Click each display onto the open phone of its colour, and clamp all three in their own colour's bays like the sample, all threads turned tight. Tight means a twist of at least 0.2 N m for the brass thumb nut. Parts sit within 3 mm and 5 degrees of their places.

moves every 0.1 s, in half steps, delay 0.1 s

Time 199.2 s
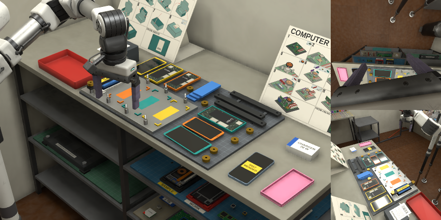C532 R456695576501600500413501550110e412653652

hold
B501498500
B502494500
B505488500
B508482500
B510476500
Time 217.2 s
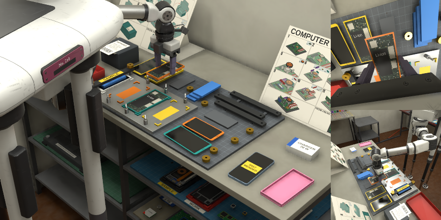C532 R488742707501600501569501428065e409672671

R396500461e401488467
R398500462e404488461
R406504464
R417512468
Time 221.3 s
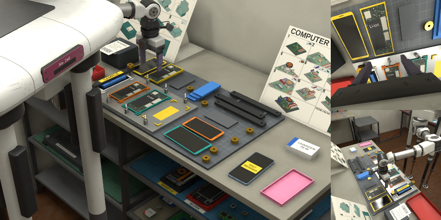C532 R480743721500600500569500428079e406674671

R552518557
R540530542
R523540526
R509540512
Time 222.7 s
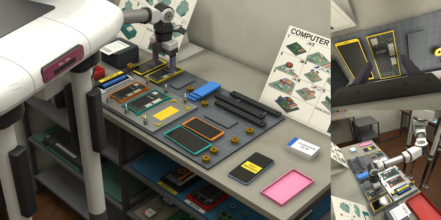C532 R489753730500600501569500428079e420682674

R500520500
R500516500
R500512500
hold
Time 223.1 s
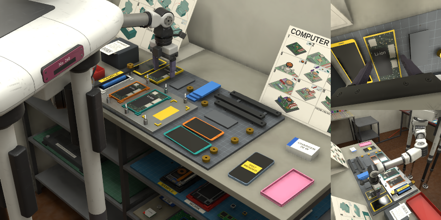C532 R489758730500600501569500428079e420685674

hold
R500500500500502500495
hold
hold
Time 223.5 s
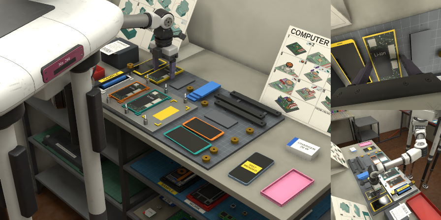C532 R489759730500600501569500427079e420685674

R500500500500500500495
hold
R500500500500500500495
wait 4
R500488500
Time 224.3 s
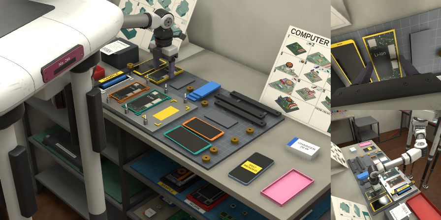C532 R489759730500600501568500427071e420685674

R500472500
R500444498
R500426490
R500430457
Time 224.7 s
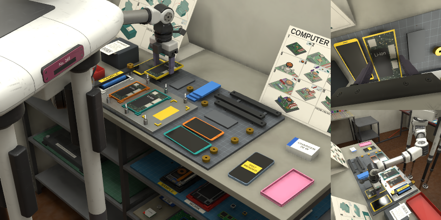C532 R489751730500600501568501427071e420682674

R500452422
R499476397
R502490387
R500498383
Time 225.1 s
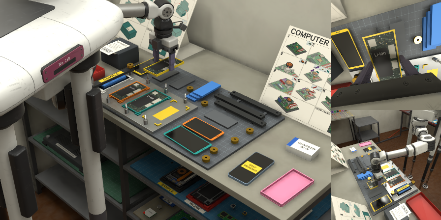C532 R489743714500600502568501427071e411674672

R501500381
R499500383
R500500383
R500500383
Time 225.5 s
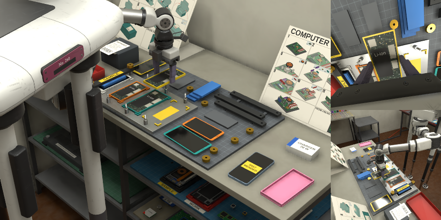C532 R489743690500600501568501427071e404669670

R502500384e489492495
R501502389e497494497
R501508400
R500522422
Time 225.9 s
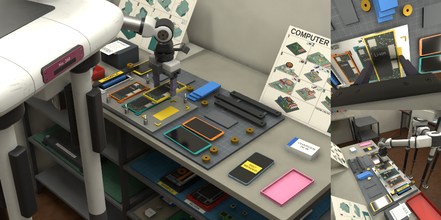C532 R490744665500600501568501427071e402666668

R500540447
R500548471
R501544488
R500532498
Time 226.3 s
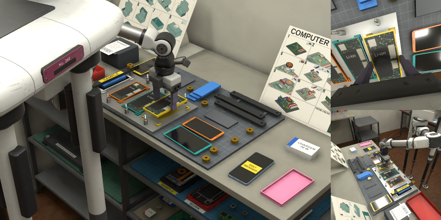C532 R490751658500600501568501427071e403668669

R500520502
R500510500
hold
hold
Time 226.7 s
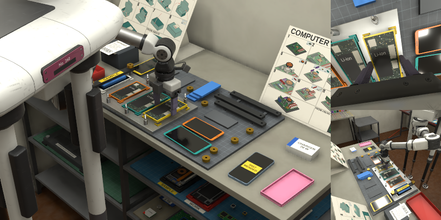C532 R490755658500600501568500427071e404671670

hold
R502502500
R502504500
R502508500
R500510502
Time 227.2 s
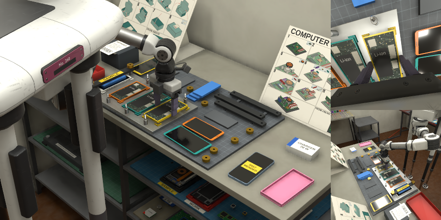C532 R490756658500600501568500427071e405671670

R500510500
R500508500
hold
R500502500
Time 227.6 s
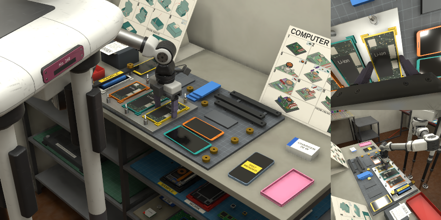C532 R490758658500600501568500427071e405672670

hold
hold
R500502500500500500510
R500502500500500500507
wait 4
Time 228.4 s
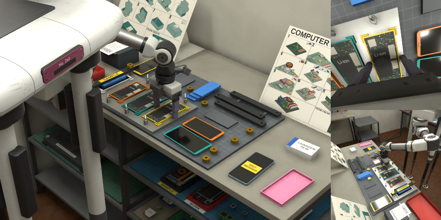C532 R490758658500600501568500427078e405672671

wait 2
R500488500
R500474500500502500504
R504468493500504500500
R508472483498510500500
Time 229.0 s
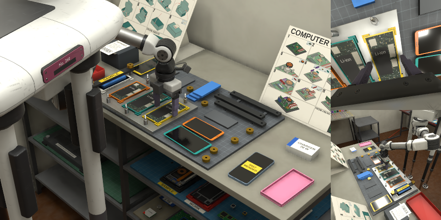C532 R490754658500600501567500426078e405670670

R512482476496522499500
R510490474494534499500
R513496470495540497500
R514498468495542497500
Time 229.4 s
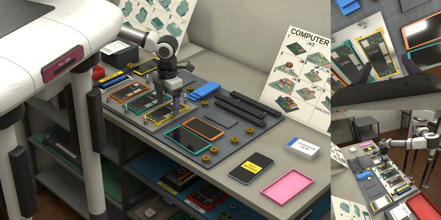C532 R492751653501600498554498416082e406670670

R514500464492542498500
R514500464492542498500
R516500465492540498500
R516500465494540499500
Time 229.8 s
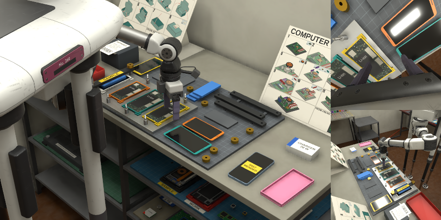C532 R495751646501600493527493404082e409672671

R514500464494540499500
R514500464492542498500
R513500464492542498500
R513500464494540501500
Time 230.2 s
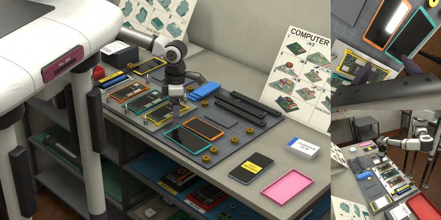C532 R499751638499599488495488401082e415676673

R513500464493540503500
R514500464493540503500
R514500466493542503500
R512498466493542503500
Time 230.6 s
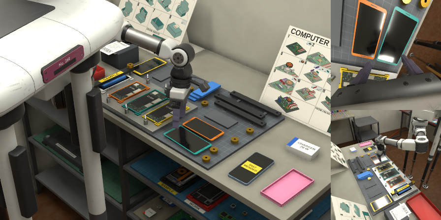C532 R501751632494599485471484406082e421677673

R512498466493540504500
R512500466495540505500
R512500468495540503500
R511502470493540503500
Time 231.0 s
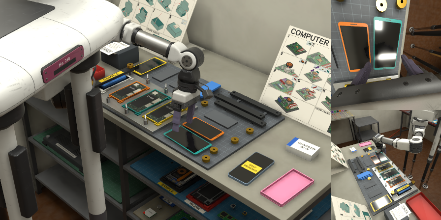C532 R504751625487598484446479419082e430679673

R508502475493538503500
R507502477495534503500
R506506483497522503500
R506508485
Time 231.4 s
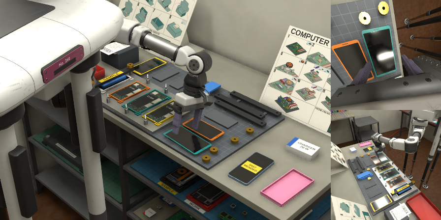C532 R506751620481597484428475436082e438681672

R504508493
hold
R500500500
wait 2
R502508499499500498500
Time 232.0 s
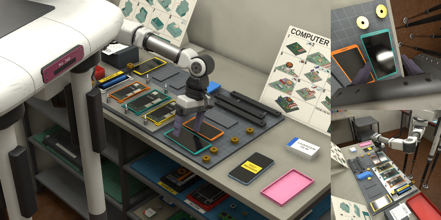C532 R506752618480597484427474437082e441681672

R504516499
R504516499
R504510501500498500500
hold
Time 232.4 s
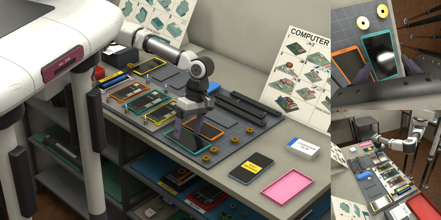C532 R507755618481597483426474437082e441683672

R501502502
R501500502
R503500503
R505500503
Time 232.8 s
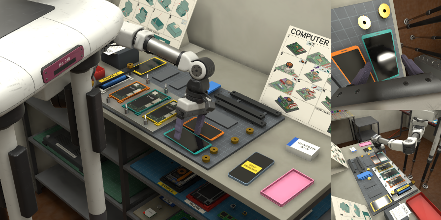C532 R507755619481597483427474437082e441683672

R505502503503500497500
R501504502506500493500
R498506500509500490500
R498506500509500488500
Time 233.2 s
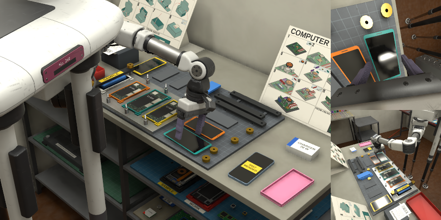C532 R508756619483597485427477436082e441683672

R498508500511500488500
R498508500511500488500
R499508498511500488500
R499506498511500486500
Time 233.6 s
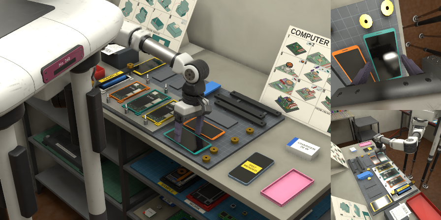C532 R507757619492599493425489435082e439681672

R499506498511500488500
R498506500509500490500
R498508500506500493500
hold
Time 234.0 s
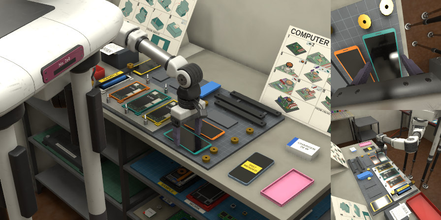C532 R507758619499600499425499434082e438680672

R500502500500500498500
hold
R500500500500500500496
hold
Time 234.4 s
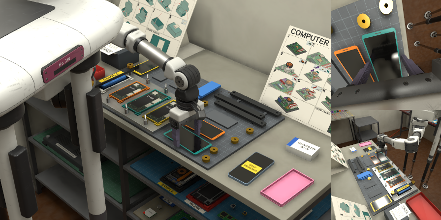C532 R507759619501600500424501435082e437680672

hold
hold
R500500500500500500496
hold
hold
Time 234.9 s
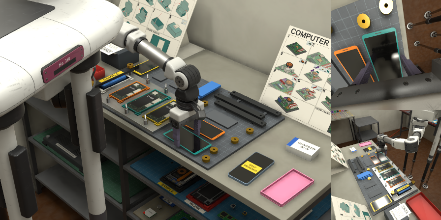C532 R507759619501600500424501434077e438680672

hold
R500500500500500500496
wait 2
R500488500
R500472500
R500446502e488478499
R497430505
R491436514500492500500
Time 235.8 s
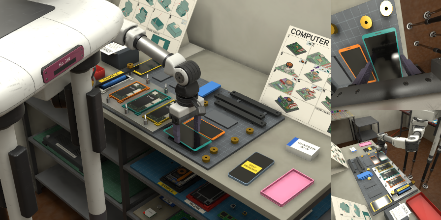C532 R507754619501600500424501434077e436677672

R483454527500480500500
R478476540500470500500
R472488549500462500500
R469496552500458500500
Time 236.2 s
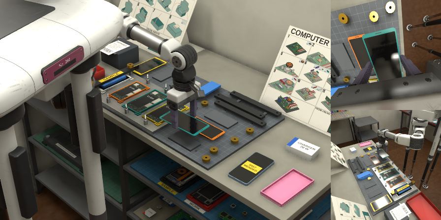C532 R504744624502600501433502426077e429672672

R467500554500458500500
R468500556500460500500
R468500556500460500500
R468500556500458500500
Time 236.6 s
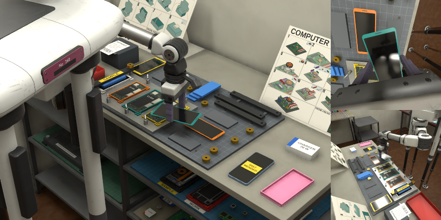C532 R498743634502600501457501410077e416671672

R466502556500458500500
R466500556500458500500
R468500556500460500500
R468500556500460500500
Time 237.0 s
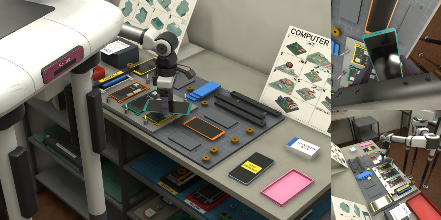C532 R491743646502600501485501401077e405670670

R468500556500460500500
R469500554500458500500
R469500554500458502500
R467500554500458502500e461504489
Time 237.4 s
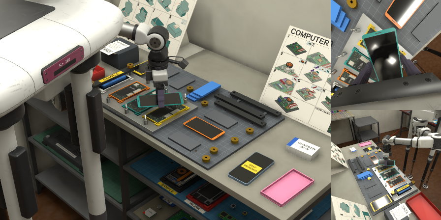C532 R484743659502600501517500401077e394670667

R466500556502460500500
R469502554502460500500
R471506553500460500500
R475516546500460500500
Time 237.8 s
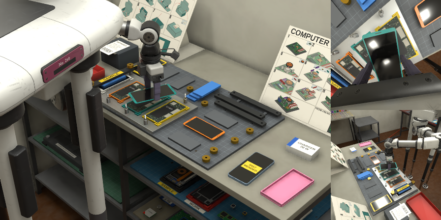C532 R478743668501600501541501409077e389670665

R479528536500464500500
R487538522500470500500
R493542511500478500500
R498534501500486500500
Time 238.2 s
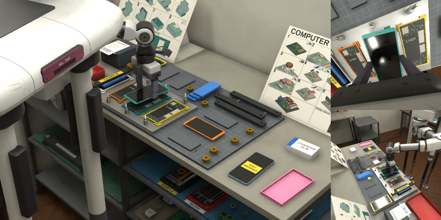C532 R473748676501600501563500422077e386672664

R500522500500492500500
R500510500
R500504500502498500500
hold
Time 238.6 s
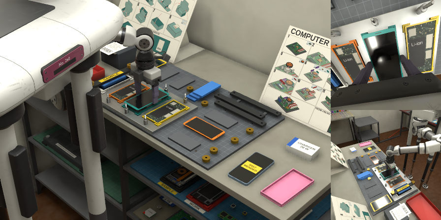C532 R473754676501600501568500427077e386675665

R500500500500500500500
hold
hold
R500502500
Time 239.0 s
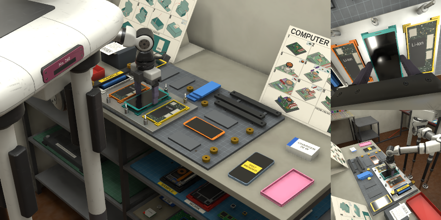C532 R473754676501600501569500427077e386675665

R500506500
R500510500
R500510500
R500506500
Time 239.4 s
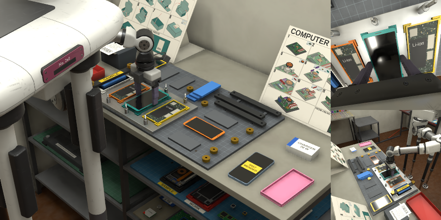C532 R473755676501600501569500427077e386675665

hold
hold
R500500500498500500510
R500500500498500500508
hold
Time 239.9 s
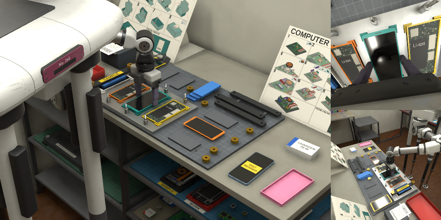C532 R473756676501600501569500427078e386676665

hold
hold
hold
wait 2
R500494500
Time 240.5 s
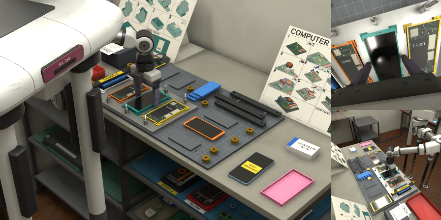C532 R473756676501600500569500427085e386676665

R500488500500500500496
R500488500
R500492500
hold
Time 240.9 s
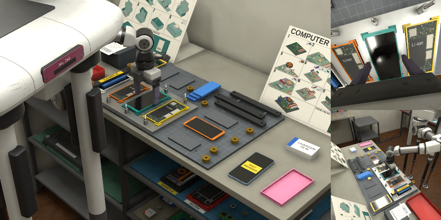C532 R473754676501600500569500427083e386675665

R500500502500500500496
R500500502500500500496
R500500500500500500496
R500500500500500500496
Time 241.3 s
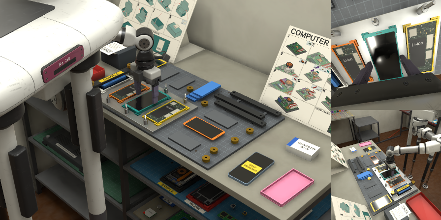C532 R473754676501600500569500427075e386675665

R500500500500500500496
R500500500500500500496
R500500500500500500496
R500500500500500500496
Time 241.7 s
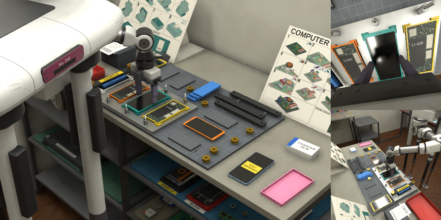C532 R473754676501600500569500427067e386675665

R500500500500500500496
R500500500500500500496
R500500500500500500496
R500500500500500500496
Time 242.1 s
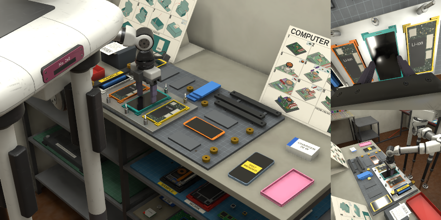C532 R473754676501600500569500427059e386675665

R500500500500500500496
R500500500500500500496
R500500500500500500497
hold
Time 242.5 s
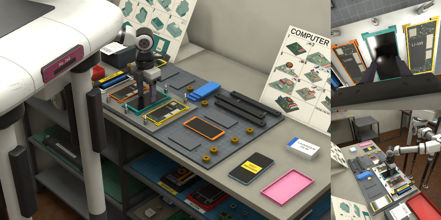C532 R473754676501600500568500427052e386675665

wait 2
R500502500
R500504500
R500508500
R500508500
R500510500
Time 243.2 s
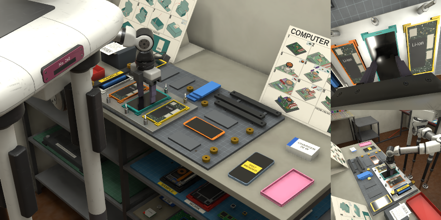C532 R473754676501600500568500427052e386675665

R500510500
R500514500
R500518500
R500522500
